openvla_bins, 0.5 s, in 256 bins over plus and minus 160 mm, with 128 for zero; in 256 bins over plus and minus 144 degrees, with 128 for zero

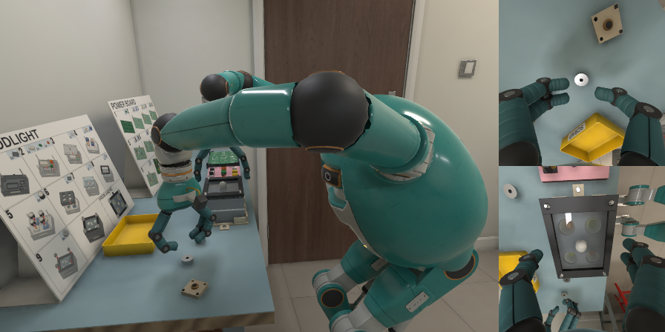R -75 25 806, 6 96 28, 100 -8 6, 120, tips 0 -69 146, 12 68 147, -12 68 147. L -132 163 595, 4 96 29, -75 22 -62, 33, tips 0 26 130, 12 -24 131, -12 -24 130. Base. Camera 365, -3 -96 -28

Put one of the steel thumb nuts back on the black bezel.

120 126 135 128 123 127 194 128 138 128 128 118 128 128 119 128 128 128 128 128 128 128 67 128 128 128 128 128 128 128 128 128 128 128 128
